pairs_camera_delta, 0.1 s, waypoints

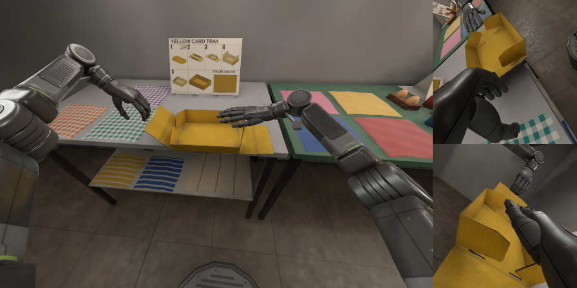R 94 -46 572, -45 60 66, -89 -37 -27, 28, tips 55 104 74, 26 141 101, 4 153 102, -18 145 97, -40 123 85. L -320 -106 570, 2 70 72, -100 -5 7, 57, tips 15 -11 124, 21 -83 125, 4 -83 125, -13 -84 122, -27 -85 109. Base. Head 6 36. Camera 1265, -2 -70 -71

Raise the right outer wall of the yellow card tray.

R: position x=+0 y=+0 z=+0 grip=-1 thumb thumb_x=+0 thumb_y=+0 thumb_z=+0 index index_x=+0 index_y=+3 index_z=-4 ring ring_x=+0 ring_y=+0 ring_z=+0 little little_x=+0 little_y=+0 little_z=+0 | L: position x=+1 y=+0 z=-1 rotation rx=+0.0 ry=-0.5 rz=-0.2 grip=-1 thumb thumb_x=+0 thumb_y=+0 thumb_z=+0 index index_x=+0 index_y=+0 index_z=+0 middle middle_x=+0 middle_y=+0 middle_z=+0 ring ring_x=+0 ring_y=-1 ring_z=+0 little little_x=+0 little_y=+0 little_z=+0 | base forward=+0 left=+0 turn_left=+0.0 | head pan=+0.2 tilt=+0.0
